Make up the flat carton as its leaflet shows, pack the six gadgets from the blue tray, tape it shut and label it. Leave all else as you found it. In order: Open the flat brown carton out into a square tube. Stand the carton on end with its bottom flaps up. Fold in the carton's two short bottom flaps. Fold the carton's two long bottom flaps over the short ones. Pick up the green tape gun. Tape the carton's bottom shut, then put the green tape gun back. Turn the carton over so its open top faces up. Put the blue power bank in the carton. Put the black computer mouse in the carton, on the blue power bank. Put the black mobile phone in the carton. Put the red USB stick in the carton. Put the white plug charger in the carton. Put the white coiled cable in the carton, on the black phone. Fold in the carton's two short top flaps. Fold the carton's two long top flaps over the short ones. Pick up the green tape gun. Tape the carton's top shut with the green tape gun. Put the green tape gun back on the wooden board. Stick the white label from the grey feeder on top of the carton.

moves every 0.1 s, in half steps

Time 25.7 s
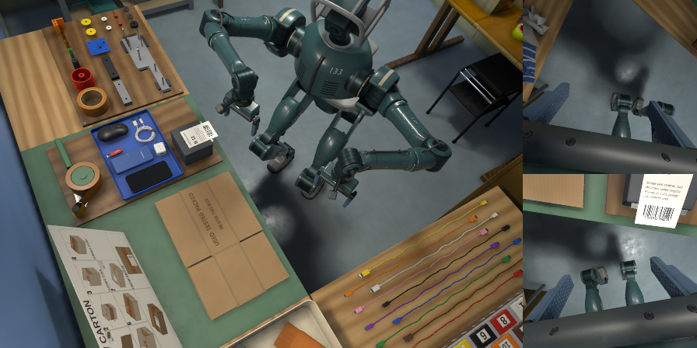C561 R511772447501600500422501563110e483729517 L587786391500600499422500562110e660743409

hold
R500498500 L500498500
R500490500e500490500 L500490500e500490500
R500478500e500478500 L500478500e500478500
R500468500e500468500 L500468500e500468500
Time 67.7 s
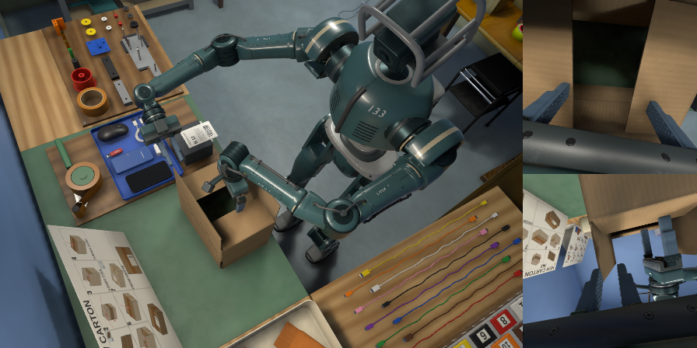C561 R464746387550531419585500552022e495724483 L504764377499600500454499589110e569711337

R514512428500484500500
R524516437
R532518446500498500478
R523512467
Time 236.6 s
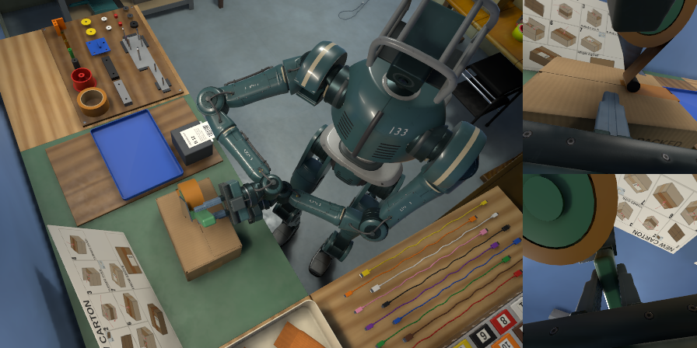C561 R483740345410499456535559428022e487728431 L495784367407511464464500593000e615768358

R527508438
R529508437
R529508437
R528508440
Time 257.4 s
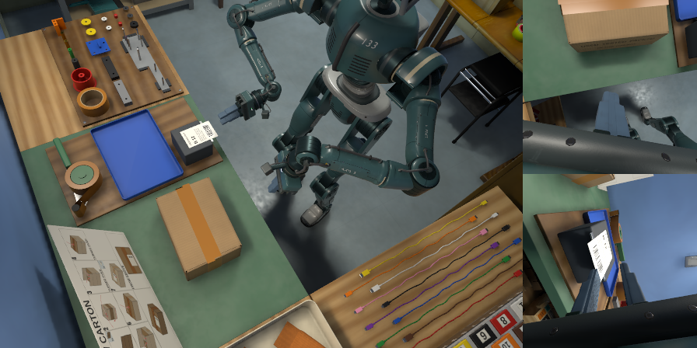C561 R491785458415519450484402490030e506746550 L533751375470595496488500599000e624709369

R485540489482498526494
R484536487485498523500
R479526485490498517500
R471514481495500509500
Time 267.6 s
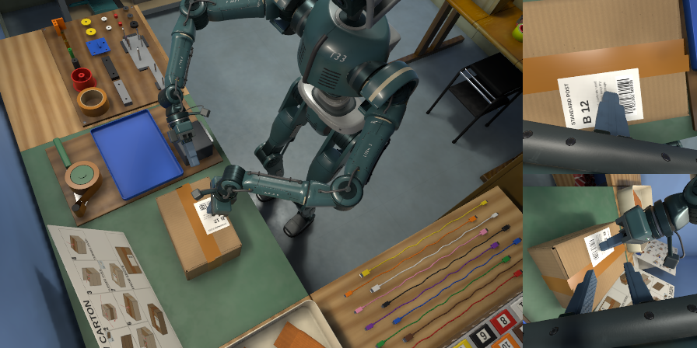C561 R476760397539550422522413455040e468714511 L488785371470595496489500599000e579725362

L483506528
L491514516
L498518505
L501514502
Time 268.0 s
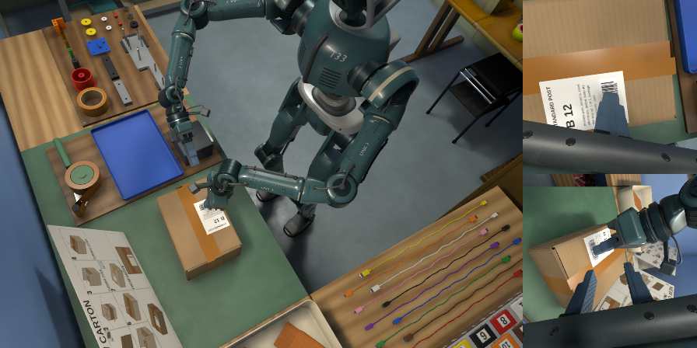C561 R477760397539550422522413455040e468714511 L485786376469595496488501599000e576726364

hold
L501514502502500499500
L501510502502500499520
L500490500
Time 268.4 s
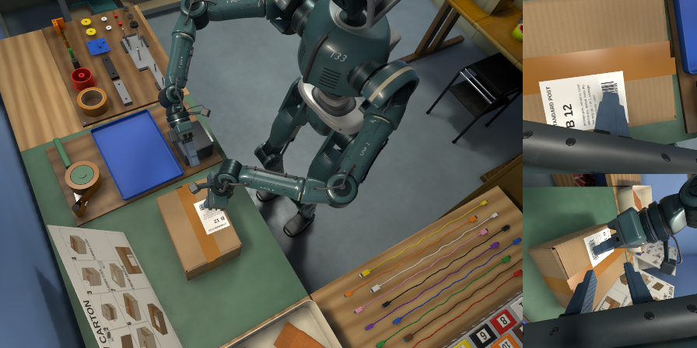C561 R477760397539550422522413455040e468714511 L485786376469595496488500599000e576726364

L503464501500500500540
L514438497500500500540e514466481
L533430497500500500540
L548424496500500500540
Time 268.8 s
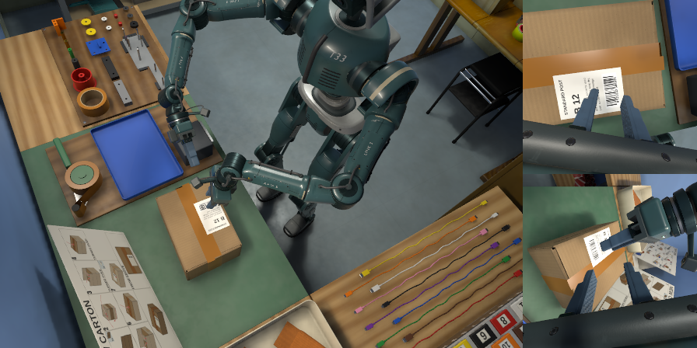C561 R476760397539550422522413455040e468714511 L489775376469595496488500599037e579720361

L558422494500500500533
L562420495
L559426496
L535454497
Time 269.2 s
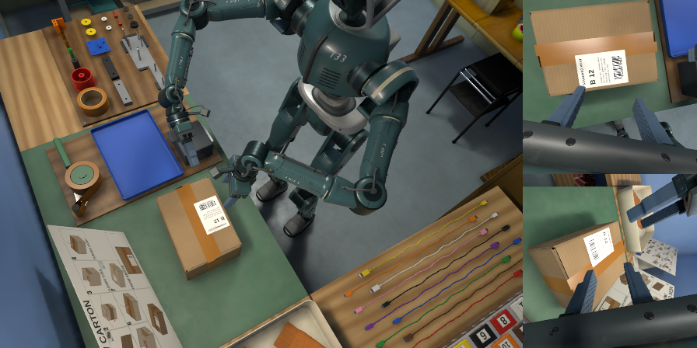C561 R476760397539550422522413455040e468714511 L501758375469595496488500599070e591714355

L512484497
hold
hold
hold
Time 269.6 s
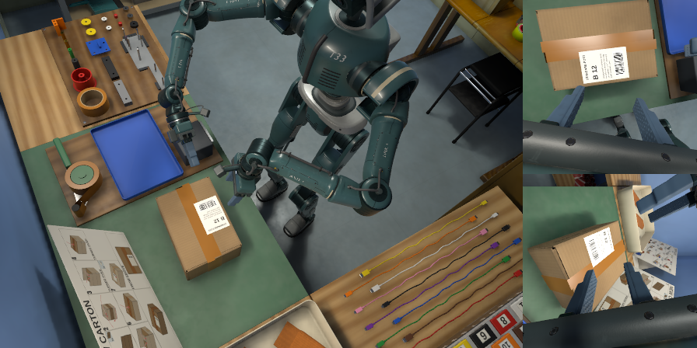C561 R476760397539550422522413455040e468714512 L503756374469595496488500599070e592713354

hold
hold
hold
hold
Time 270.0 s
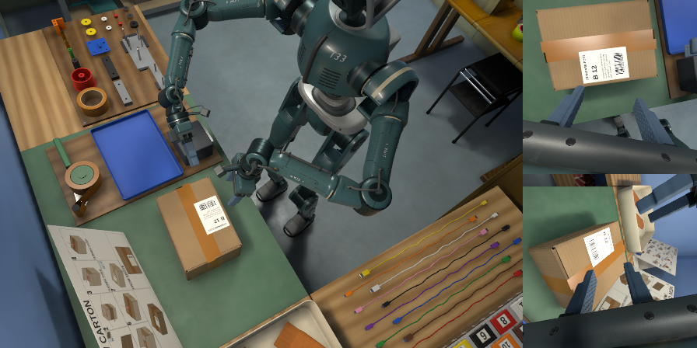C561 R476760397539550422522413455040e468714511 L503756374469595496488500599070e592713354

hold
hold
hold
hold
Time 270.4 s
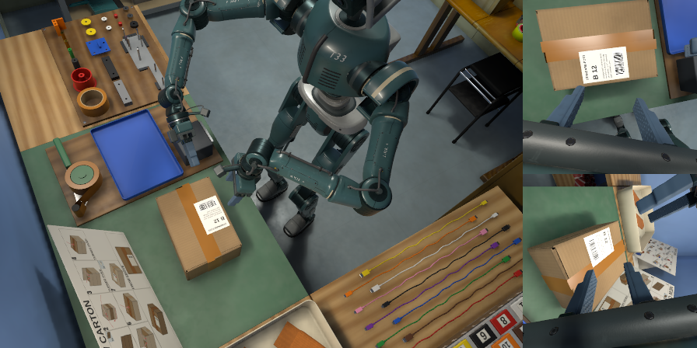C561 R476760397539550422522413455040e468714511 L503756374469595496488500599070e592713354

done
